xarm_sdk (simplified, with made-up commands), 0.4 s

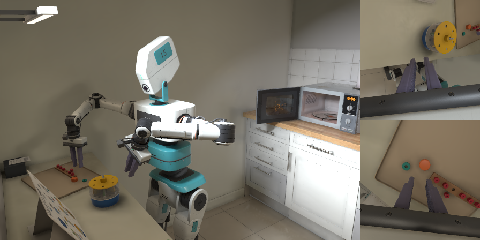R 401 -349 90, 0 1 -100, 48 -88 -1, 29. L 390 181 222, 0 -50 -86, 1 -86 50, 20. Base. Camera 1006 1203 778, -64 -72 -27, -74 67 -3
right.set_servo_cartesian([401.0, -349.2, 90.1, -179.7, -0.3, 28.5])
right.set_gripper_position(196)
left.set_servo_cartesian([390.0, 181.3, 222.0, 149.8, 0.1, 0.4])
left.set_gripper_position(133)
base.move(0.0, 0.0, 0.0)

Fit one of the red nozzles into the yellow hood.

right.set_servo_cartesian([397.4, -444.9, 70.1, -179.9, -0.2, 9.4])
left.set_servo_cartesian([390.4, 181.0, 222.6, 149.9, 0.1, 0.4])
base.move(-0.1, 0.0, 0.0)
